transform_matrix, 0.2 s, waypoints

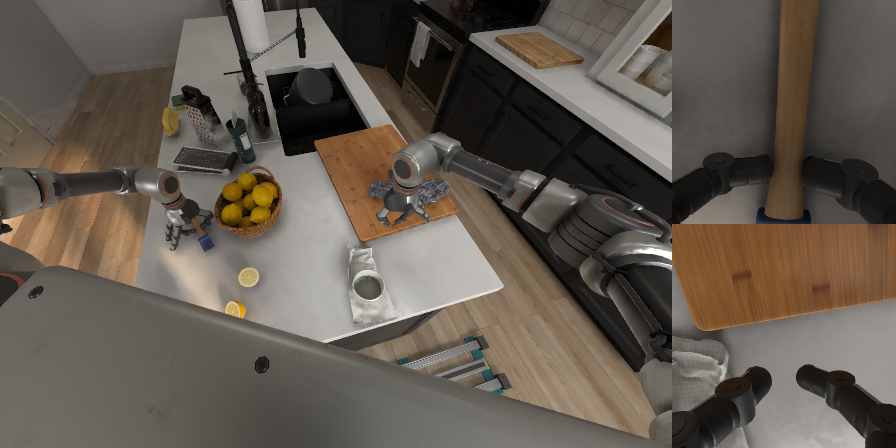R 568 -39 113, 0 0 -100, 48 -88 0, 15, tips 0 -17 145, 23 103 129, 0 15 146, -23 102 129. L 437 594 8, 0 1 -100, 78 -63 -1, 15, tips 0 19 129, 23 -93 137, 0 -13 130, -23 -92 138. Base. Head 15 56. Camera 118 18 723, 54 14 -83, 26 -97 0
right matrix: 0.877 0.481 -0.001 0.568 0.481 -0.877 0.002 -0.039 0.000 -0.002 -1.000 0.113; gripper: 0.015; thumb: 0.000 -0.017 0.145; index: 0.023 0.103 0.129; middle: 0.000 0.015 0.146; ring: -0.023 0.102 0.129
left matrix: 0.626 0.780 -0.002 0.437 0.780 -0.626 0.009 0.594 0.005 -0.007 -1.000 0.008; gripper: 0.015; thumb: 0.000 0.019 0.129; index: 0.023 -0.093 0.137; middle: 0.000 -0.013 0.130; ring: -0.023 -0.092 0.138
base: 0.000 0.000 0.000
head: 0.260 0.979

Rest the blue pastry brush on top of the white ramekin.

right matrix: 0.877 0.481 -0.002 0.568 0.481 -0.877 0.002 -0.040 -0.001 -0.002 -1.000 0.114; middle: 0.000 0.016 0.147; ring: -0.023 0.103 0.128
left matrix: 0.625 0.780 0.000 0.437 0.780 -0.625 0.007 0.595 0.005 -0.005 -1.000 0.019; gripper: 0.000; thumb: 0.000 0.015 0.127; index: 0.023 -0.090 0.139; middle: 0.000 -0.007 0.128; ring: -0.023 -0.095 0.136
